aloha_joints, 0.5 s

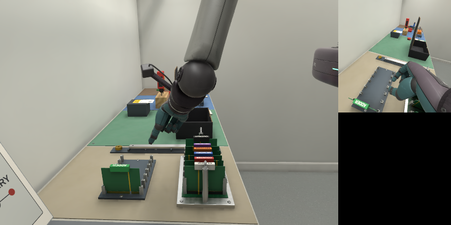R joints -19 59 3 103 89 -45 18, 568 46 143, 50 4 -87, 9 -100 0, 6, tips 15 31 125, 16 62 125, 7 43 71, -10 41 64, -22 40 58. Torso joints 906. Base. Camera 410 644 385, 18 -95 -27, -98 -17 -3
[-0.331, 1.031, 0.047, 1.796, 1.559, -0.792, 0.320, 0.07, 0.015, 0.031, 0.125, 0.016, 0.062, 0.125, 0.007, 0.043, 0.071, -0.010, 0.041, 0.064, -0.022, 0.040, 0.058, 0.906, 0.000, 0.000, 0.000]

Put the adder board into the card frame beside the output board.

[-0.363, 1.194, 0.123, 1.446, 1.724, -0.893, 0.087, 0.07, 0.015, 0.031, 0.125, 0.016, 0.062, 0.125, 0.006, 0.043, 0.074, -0.010, 0.040, 0.066, -0.021, 0.039, 0.059, 0.906, 0.000, 0.000, 0.000]
